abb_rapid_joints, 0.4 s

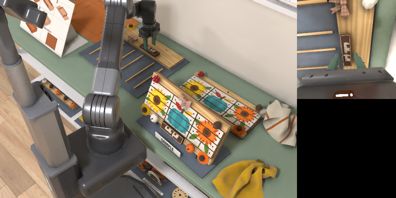R joints -43 65 53 -1 62 127, 590 404 65, 0 -1 -100, 99 11 0, 46. Torso joints 494. Base. Camera -300 -776 1229, 40 55 -73, 79 -61 -2
MoveAbsJ [-43.1,64.7,53.5,-0.6,62.0,126.9], vmax, fine, tool0;
g_MoveTo 46.2;
Set_torso [494.4];
Set_base [0.0,0.0,0.0];

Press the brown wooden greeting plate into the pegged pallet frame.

MoveAbsJ [-43.1,65.1,53.5,-0.6,61.4,126.9], vmax, fine, tool0;
